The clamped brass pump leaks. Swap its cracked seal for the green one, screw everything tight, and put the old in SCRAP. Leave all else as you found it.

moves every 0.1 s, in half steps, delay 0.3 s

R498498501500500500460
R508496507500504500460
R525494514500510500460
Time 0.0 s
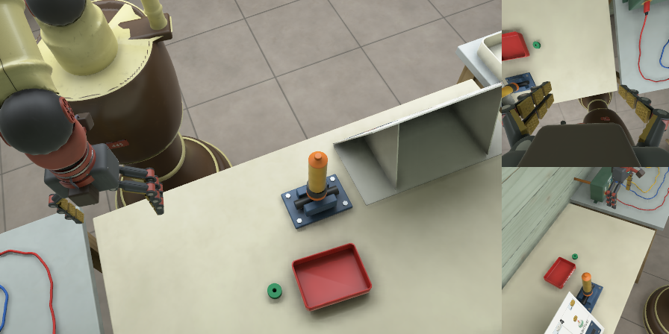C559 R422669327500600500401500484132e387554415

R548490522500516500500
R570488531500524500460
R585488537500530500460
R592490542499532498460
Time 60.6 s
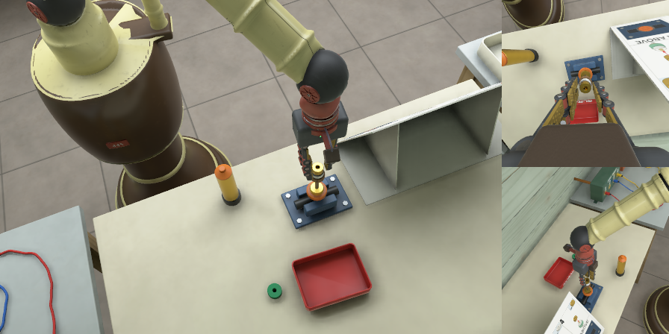C559 R513701364500600500599500511033e436580414

R498498501501608498500
R498498501500610500500
R499498502500610500500
R499498502500610500500
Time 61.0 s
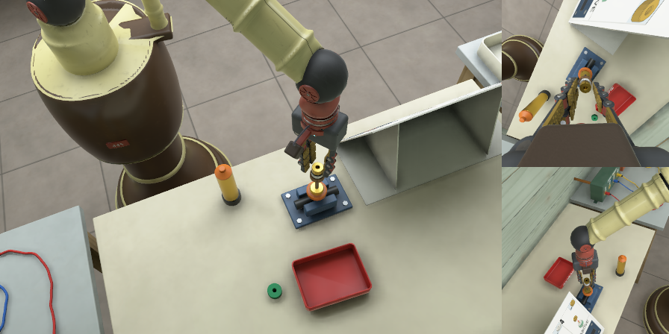C559 R513701364500600500575500434033e436580414

R498498501500610500500
R498496501500608500500
R498498501501608498500
R497498503501610498500
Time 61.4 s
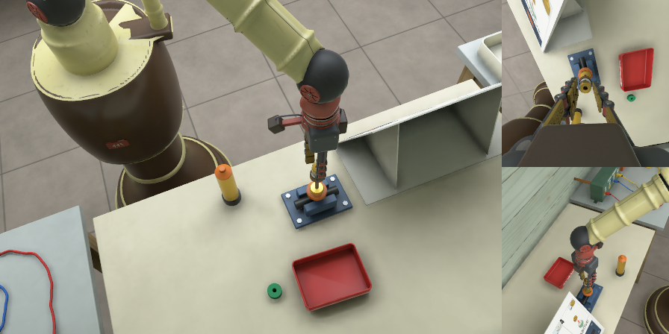C559 R513701364500600500501500400033e436580414

R495498503500610500500
R498498501500610500500
R498498501500610500500
R498498501500608500500
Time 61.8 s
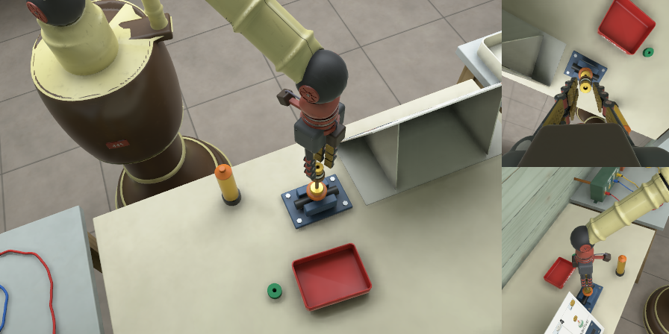C559 R513701364500600500427500432033e436580414

R498498501500608500500
R498498501499610498500
R498498501499610498500
R497496503500608500500
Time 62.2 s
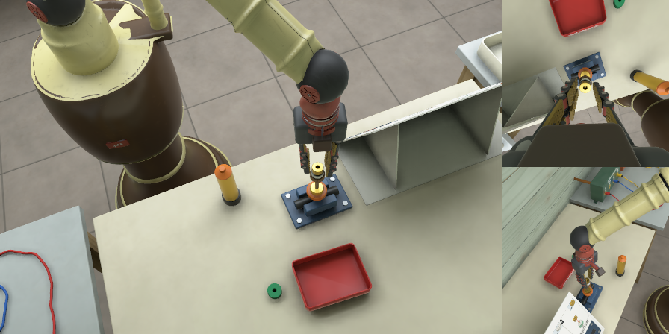C559 R513701364500600500400500508033e436580414

R499498502500608500500
R499498502500610500500
R497498503501610498486
R498498501499610498500
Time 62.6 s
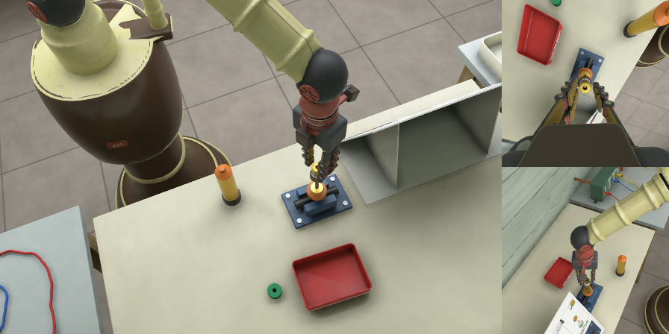C559 R513701364500600500438500579033e436580414

R498498501500602500500
R498498501500562500500
R498498501500522500500
hold
